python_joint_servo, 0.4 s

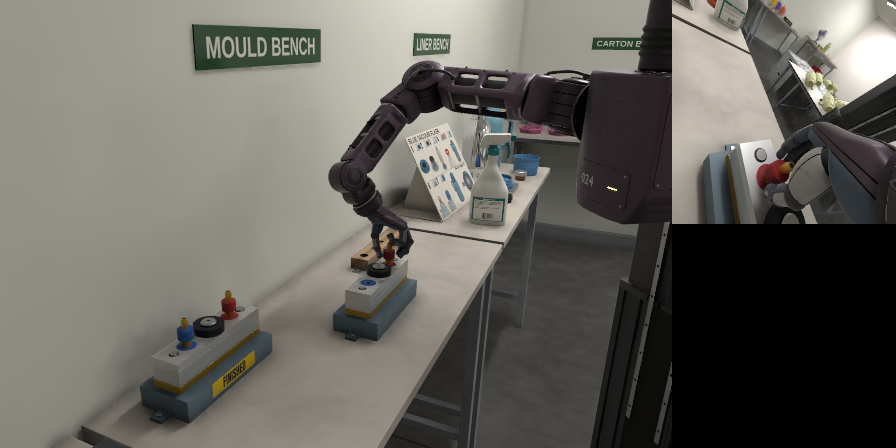R joints 102 51 -142 88 121 -81 -159, 367 -324 119, -1 4 -100, -100 1 1, 32, tips 13 17 104, 20 62 105, 5 61 105, -8 34 55, -18 33 50. Torso joints 756. Base. Camera 703 755 559, -19 -93 -32, -98 19 0
arm.servo_j([1.784, 0.886, -2.487, 1.544, 2.115, -1.416, -2.780])
arm.gripper.move(0.032)
arm.move_thumb(0.013, 0.017, 0.104)
arm.move_index(0.020, 0.062, 0.105)
arm.move_middle(0.005, 0.061, 0.105)
arm.move_ring(-0.008, 0.034, 0.055)
arm.move_little(-0.018, 0.033, 0.050)
torso.move(0.756)
base.move(0.000, 0.000, 0.000)

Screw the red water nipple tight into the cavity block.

arm.servo_j([1.787, 0.883, -2.491, 1.546, 2.117, -1.413, -2.779])
arm.gripper.move(0.026)
arm.move_thumb(0.013, 0.022, 0.104)
arm.move_index(0.020, 0.058, 0.105)
arm.move_middle(0.005, 0.056, 0.105)
arm.move_ring(-0.008, 0.034, 0.056)
